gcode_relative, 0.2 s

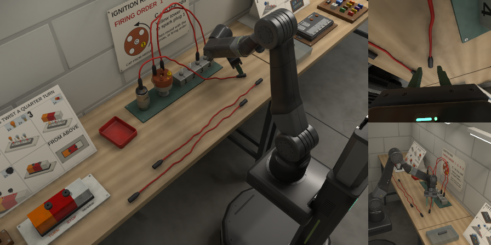R 489 -184 60, -21 -38 -90, 88 -47 0, 38. Base. Camera -219 813 1118, 47 -43 -77, -70 -72 -3

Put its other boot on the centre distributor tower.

G91 G1 X-0.3 Y-2.0 Z-10.5 A0.0 B0.0 C-1.5 S38.2
